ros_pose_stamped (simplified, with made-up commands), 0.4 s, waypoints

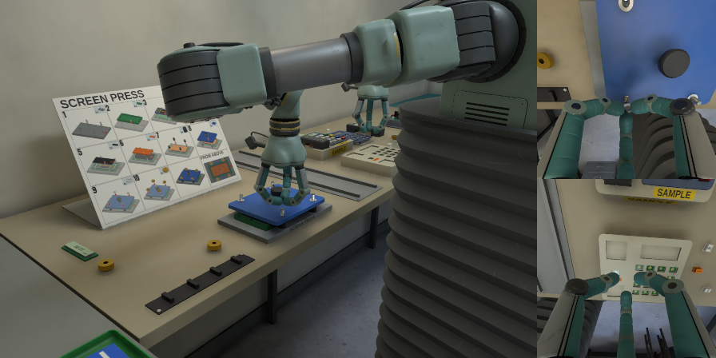R 542 -212 920, 0 0 -100, -24 -97 0, 25, tips 0 -20 147, 18 10 147, -18 10 146. L 335 287 868, 0 0 -100, 67 -74 0, 9, tips 0 15 133, 9 -7 132, -9 -6 132. Base. Camera -328 826 1229, 75 -57 -34, -60 -80 0
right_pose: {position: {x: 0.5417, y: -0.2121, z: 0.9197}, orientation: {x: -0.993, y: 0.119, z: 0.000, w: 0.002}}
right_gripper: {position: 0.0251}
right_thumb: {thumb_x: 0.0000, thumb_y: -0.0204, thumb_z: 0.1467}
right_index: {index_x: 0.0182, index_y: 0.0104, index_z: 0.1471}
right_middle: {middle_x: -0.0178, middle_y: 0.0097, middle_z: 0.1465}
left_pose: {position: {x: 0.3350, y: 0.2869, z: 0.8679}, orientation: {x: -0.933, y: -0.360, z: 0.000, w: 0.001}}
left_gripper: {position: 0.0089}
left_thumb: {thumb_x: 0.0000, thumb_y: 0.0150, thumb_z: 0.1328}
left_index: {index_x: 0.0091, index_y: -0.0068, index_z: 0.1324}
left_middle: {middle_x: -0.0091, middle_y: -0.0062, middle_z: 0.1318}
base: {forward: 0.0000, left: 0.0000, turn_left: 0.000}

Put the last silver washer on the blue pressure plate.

right_pose: {position: {x: 0.5418, y: -0.2121, z: 0.9196}, orientation: {x: -0.993, y: 0.119, z: 0.000, w: 0.003}}
right_gripper: {position: 0.0252}
right_thumb: {thumb_x: 0.0000, thumb_y: -0.0197, thumb_z: 0.1466}
right_index: {index_x: 0.0179, index_y: 0.0098, index_z: 0.1471}
right_middle: {middle_x: -0.0179, middle_y: 0.0095, middle_z: 0.1465}
left_pose: {position: {x: 0.3344, y: 0.2896, z: 0.8537}, orientation: {x: -0.933, y: -0.360, z: 0.000, w: 0.002}}
left_gripper: {position: 0.0000}
left_thumb: {thumb_x: 0.0000, thumb_y: 0.0111, thumb_z: 0.1305}
left_index: {index_x: 0.0072, index_y: -0.0032, index_z: 0.1305}
left_middle: {middle_x: -0.0071, middle_y: -0.0026, middle_z: 0.1298}
base: {forward: 0.0000, left: 0.0001, turn_left: 0.000}
